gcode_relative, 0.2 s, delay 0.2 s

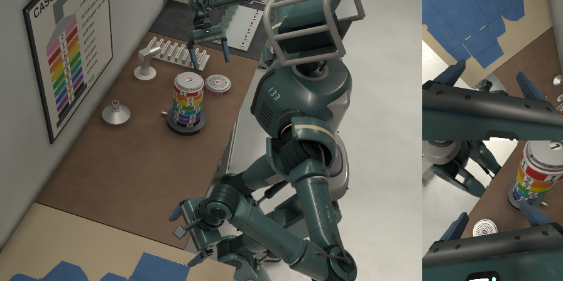R 283 -322 926, -31 61 -73, 88 47 1, 110. L 335 447 1013, 36 -8 -93, 45 -86 25, 110. Base. Camera 344 1127 2141, -4 -67 -74, -100 -3 9

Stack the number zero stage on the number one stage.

T1 G91 G1 X-8.4 Y-12.7 Z-33.3 A-3.7 B-2.8 C4.1 S110.0
